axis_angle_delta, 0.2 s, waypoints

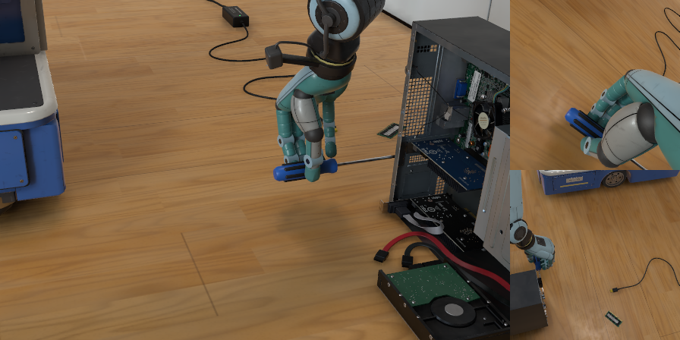R 442 610 87, 27 5 -96, -96 -7 -28, 18, tips 18 38 148, 25 75 149, 5 74 149, -15 72 145, -33 70 130. Camera 1283 236 573, -83 29 -47, 32 95 3

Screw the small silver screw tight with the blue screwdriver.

position: 0.0 0.0 0.2; rotation: -0.03 -1.00 0.00 13.5; gripper: 0.4; thumb: 0.0 1.5 -0.5; index: 0.0 -0.9 -0.3; middle: 0.0 -0.6 -0.2; ring: 0.0 -0.2 -0.1; little: 0.0 0.0 0.0
